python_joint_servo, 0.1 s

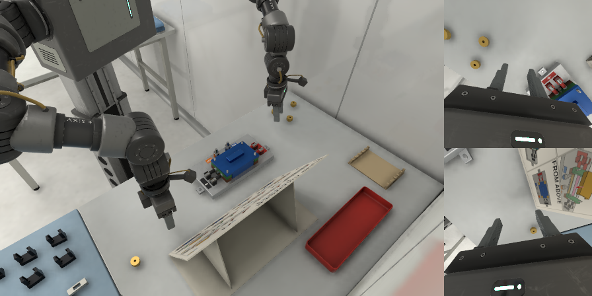R joints 93 37 -118 97 -63 -1 -91, 520 -300 122, 0 0 -100, 87 -49 0, 71. L joints 87 27 -112 81 -62 -7 -24, 604 248 102, 15 2 -99, 19 -98 1, 42. Torso joints 885. Base. Camera 873 -543 797, -38 57 -73, 85 53 -2
right.servo_j([1.624, 0.640, -2.066, 1.693, -1.106, -0.013, -1.586])
right.gripper.move(0.071)
left.servo_j([1.513, 0.465, -1.956, 1.413, -1.084, -0.126, -0.420])
left.gripper.move(0.042)
torso.move(0.885)
base.move(0.000, 0.000, 0.000)

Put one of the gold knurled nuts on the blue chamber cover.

right.servo_j([1.625, 0.640, -2.066, 1.694, -1.107, -0.013, -1.585])
left.servo_j([1.485, 0.480, -1.920, 1.320, -1.135, -0.093, -0.251])
